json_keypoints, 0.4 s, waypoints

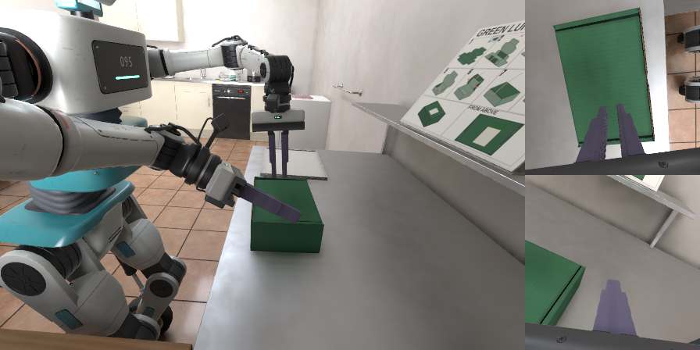R 527 -192 143, 88 7 -48, 20 -95 24, 0. L 507 38 131, 10 -4 -99, -99 -4 -10, 16. Camera 479 -612 398, -2 92 -39, 100 5 5
{"right": {"points": [422.2, -200.7, 199.6, 525.4, -182.9, 140.1, 529.4, -201.9, 144.9]}, "left": {"points": [495.2, 42.2, 250.6, 488.8, 37.2, 129.6, 524.9, 38.6, 133.0]}}

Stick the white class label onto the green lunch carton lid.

{"right": {"points": [428.4, -269.7, 205.4, 528.9, -249.2, 142.1, 535.9, -265.6, 151.0]}, "left": {"points": [550.9, 79.3, 260.5, 537.6, 69.2, 140.6, 569.8, 70.5, 141.2]}}
